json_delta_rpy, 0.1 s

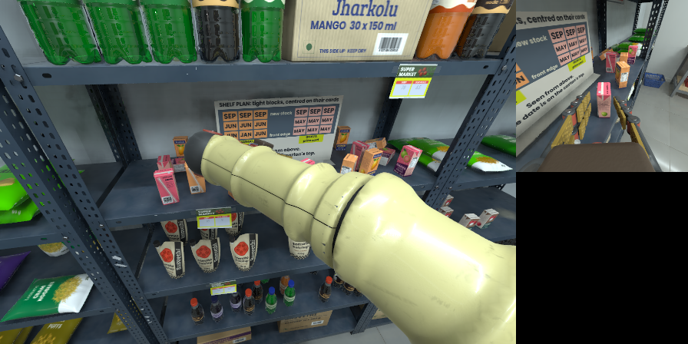R 536 -5 101, 47 -76 -45, -85 -52 0, 48. Base. Head -10 32. Camera 62 177 396, 83 -15 -53, -17 -98 0

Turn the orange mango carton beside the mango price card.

{"arm": {"position": {"x": 4.6, "y": 12.6, "z": 4.6}, "rotation": {"roll": 0.4, "pitch": 0.6, "yaw": 1.7}, "grip": 0.44}}
